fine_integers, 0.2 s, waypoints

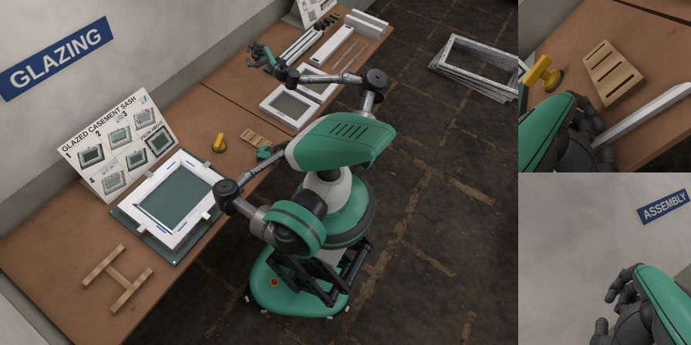R 606 -297 395, 88 42 -22, 48 -80 37, 11, tips 17 29 107, 17 66 108, 6 44 74, -10 40 66, -21 39 59. L 378 -163 -4, -1 0 -100, -100 8 1, 12, tips 17 -28 107, 18 -66 107, 6 -44 74, -10 -40 66, -21 -39 60. Base. Camera -43 623 1263, 27 -47 -84, -82 -57 5
60559,-29710,39535,-22217,-9883,-19337,1101,1717,2870,10693,1737,6565,10782,637,4377,7392,-963,4040,6576,-2138,3928,5942,37818,-16313,-374,21216,-23067,-86,1212,1739,-2773,10652,1754,-6600,10740,641,-4371,7377,-988,-3989,6603,-2104,-3886,5969,0,0,0

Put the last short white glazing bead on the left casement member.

60573,-29685,39533,-22217,-9881,-19334,1147,1729,2845,10622,1731,6601,10810,632,4391,7353,-972,4059,6513,-2122,3930,5950,37835,-16324,-510,21212,-23071,-85,1210,1782,-2807,10683,1812,-6516,10728,640,-4373,7388,-991,-3992,6602,-2158,-3870,5973,-1,-4,0
